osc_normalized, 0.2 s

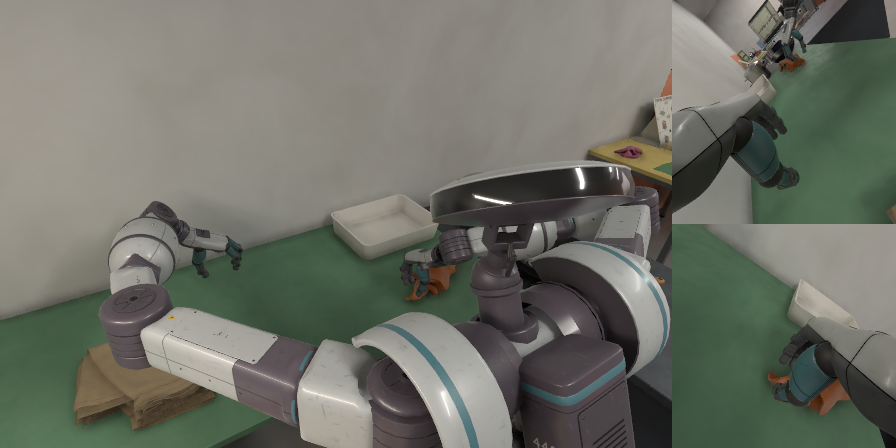R 597 -295 71, 2 0 -100, 100 -8 2, 39, tips 22 30 153, 30 88 154, 6 90 154. L 882 233 147, 14 -17 -98, 17 98 -14, 70, tips 21 -13 153, 30 -103 155, 5 -103 154. Base. Camera -187 492 962, 72 -45 -53, -51 -86 3

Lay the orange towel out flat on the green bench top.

[-0.005, -0.012, -0.103, 0.005, 0.011, 0.000, 0.31, 0.000, -0.020, 0.003, 0.000, 0.000, 0.000, 0.000, -0.013, 0.000, 0.000, 0.000, 0.000, 0.000, 0.000, 0.000, -0.17, 0.000, 0.000, 0.000, 0.000, 0.000, 0.000, 0.000, 0.000, 0.000, 0.000, 0.000, 0.000]
